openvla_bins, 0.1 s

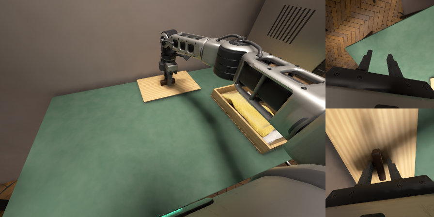R 28 -147 643, 0 66 75, 32 71 -63, 38. L -402 109 227, 0 66 75, 33 -71 62, 40. Base. Head -17 49. Camera 414, 0 -66 -75

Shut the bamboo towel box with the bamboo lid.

128 128 128 128 128 128 0 128 128 128 128 128 128 93 128 128 128 128 128
